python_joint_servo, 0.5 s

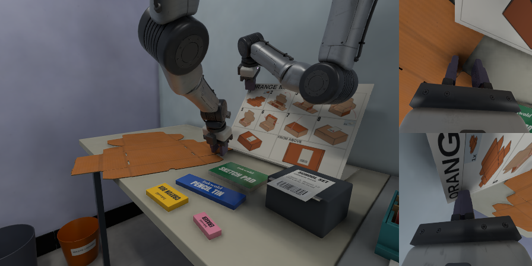R joints 1 -2 15 120 -25 -96 141, 405 -392 253, 25 -46 -85, -21 83 -51, 0. L joints 34 -12 -85 45 37 -40 -17, 396 -197 22, 16 -39 -91, -99 -12 -12, 30. Torso joints 559. Base. Camera -85 368 260, 70 -67 -23, -69 -72 1
right.servo_j([0.016, -0.031, 0.260, 2.093, -0.430, -1.683, 2.456])
right.gripper.move(0.000)
left.servo_j([0.589, -0.215, -1.488, 0.778, 0.644, -0.706, -0.305])
left.gripper.move(0.030)
torso.move(0.559)
base.move(0.000, 0.000, 0.000)

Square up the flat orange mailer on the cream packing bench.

right.servo_j([0.015, -0.032, 0.260, 2.092, -0.429, -1.682, 2.456])
right.gripper.move(0.001)
left.servo_j([0.588, -0.165, -1.483, 0.833, 0.643, -0.715, -0.305])
